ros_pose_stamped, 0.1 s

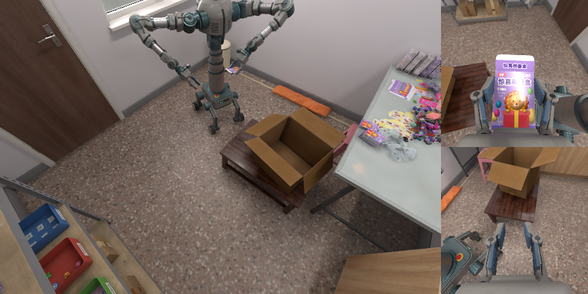R 349 -350 809, 67 48 -57, 59 -81 0, 37. L 346 -26 823, 8 -76 -64, -99 -12 2, 71. Base. Camera 1433 -750 1682, -49 27 -83, 49 87 -1
right_pose: {position: {x: 0.3493, y: -0.3498, z: 0.8093}, orientation: {x: -0.843, y: -0.274, z: -0.441, w: 0.142}}
right_gripper: {position: 0.0369}
left_pose: {position: {x: 0.3458, y: -0.0264, z: 0.8231}, orientation: {x: 0.680, y: -0.600, z: 0.311, w: 0.286}}
left_gripper: {position: 0.0713}
base: {forward: 0.0000, left: 0.0000, turn_left: 0.000}

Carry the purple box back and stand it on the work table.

right_pose: {position: {x: 0.3493, y: -0.3501, z: 0.8092}, orientation: {x: -0.843, y: -0.274, z: -0.440, w: 0.142}}
left_pose: {position: {x: 0.3458, y: -0.0266, z: 0.8232}, orientation: {x: 0.680, y: -0.599, z: 0.311, w: 0.287}}
left_gripper: {position: 0.0659}
base: {forward: -0.0007, left: 0.0085, turn_left: 0.009}
